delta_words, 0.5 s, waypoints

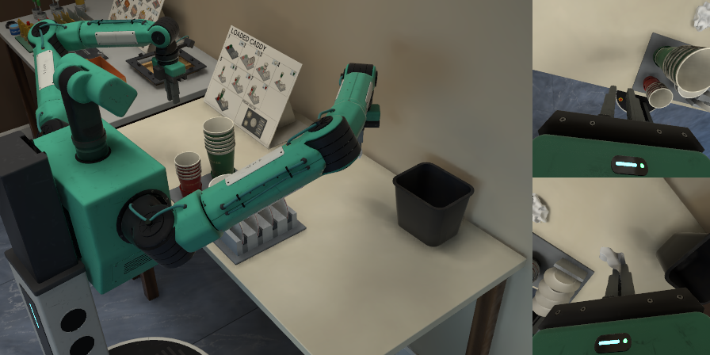R 203 976 1472, -1 100 0, 100 1 -9, 2. L -320 929 1700, 0 100 0, 65 0 -76, 18. Camera 1191, -3 59 81, 100 5 0

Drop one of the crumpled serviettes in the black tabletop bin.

R right 173 near 95 cw 13 close 2 L right 0 tipaway 0
